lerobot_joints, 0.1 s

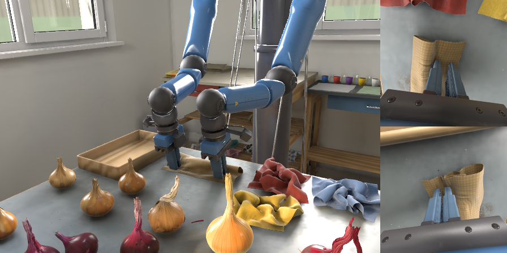R joints -20 31 58 3 -100 -75, 535 -38 16, -20 -1 -98, -98 -8 20, 7. L joints -11 23 71 3 -106 -74, 519 120 22, -21 -1 -98, 97 9 -21, 13. Torso joints 656. Base. Camera 1262 589 452, -75 -58 -31, -60 80 -3
{"right_j1.pos": -19.8, "right_j2.pos": 30.8, "right_j3.pos": 57.8, "right_j4.pos": 3.3, "right_j5.pos": -99.9, "right_j6.pos": -74.6, "right_grip.pos": 8, "left_j1.pos": -10.8, "left_j2.pos": 23.2, "left_j3.pos": 71.3, "left_j4.pos": 3.0, "left_j5.pos": -106.2, "left_j6.pos": -73.6, "left_grip.pos": 14, "t1.pos": 655.9, "forward.pos": 0.0, "left.pos": 0.0, "turn_left.pos": 0.0}

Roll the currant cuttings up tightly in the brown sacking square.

{"right_j1.pos": -19.8, "right_j2.pos": 31.3, "right_j3.pos": 56.1, "right_j4.pos": 3.4, "right_j5.pos": -99.2, "right_j6.pos": -74.8, "right_grip.pos": 12, "left_j1.pos": -10.7, "left_j2.pos": 22.7, "left_j3.pos": 70.2, "left_j4.pos": 3.4, "left_j5.pos": -104.5, "left_j6.pos": -73.8, "left_grip.pos": 12, "t1.pos": 654.5, "forward.pos": 0.0, "left.pos": 0.0, "turn_left.pos": 0.0}
